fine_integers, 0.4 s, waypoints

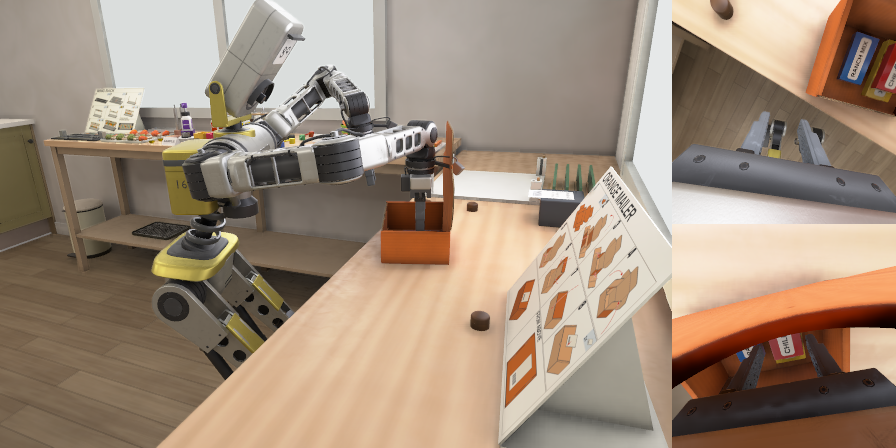R 498 -57 79, 0 0 -100, -3 -100 0, 59. L 371 150 133, 17 0 -98, 0 -100 0, 40. Base. Camera 443 -1181 466, -12 94 -33, 99 12 -4
49787,-5744,7938,31396,-472,70,5911,37067,15015,13275,-31273,40,-2739,4006,0,0,0

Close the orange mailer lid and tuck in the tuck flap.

48504,-8045,12775,31845,-1762,-601,5911,39196,14832,15268,-32297,-2981,-766,4006,0,1,0
